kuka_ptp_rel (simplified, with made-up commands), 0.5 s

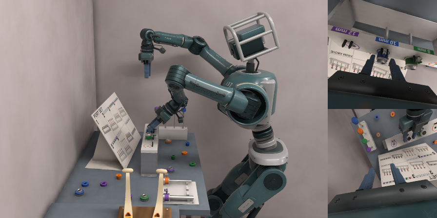R joints 127 18 -113 58 -55 101 -143, 539 -142 1140, -1 0 -100, 0 100 0, 45. L joints 113 9 -123 112 -123 73 -58, 492 29 910, 70 10 -71, -14 99 0, 42. Torso joints 336. Base. Camera 189 1678 1525, 14 -95 -29, -99 -15 2

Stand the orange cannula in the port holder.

L: PTP_REL {A1 4.66, A2 21.93, A3 6.02, A4 1.75, A5 31.76, A6 -3.51, A7 -32.17}
L: GRIP(35.6)
